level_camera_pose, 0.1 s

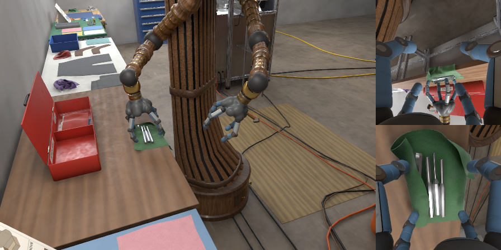R -232 716 1183, 16 99 3, 86 -12 -50, 149, tips 0 -85 179, 84 0 179, 0 84 179, -84 2 178. L 115 666 1105, -55 82 15, 36 40 -84, 119, tips 0 70 179, 70 0 179, 0 -69 179, -69 0 179. Base. Camera 1599, -2 51 86, 100 3 0
R442679546516599503586488450149t500500500i500500500m500500500r500500500 L529667526445582515536540416119t500500500i500500500m500500500r500500500 B500500500

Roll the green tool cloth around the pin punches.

R442681546517598505585488450150r499499501
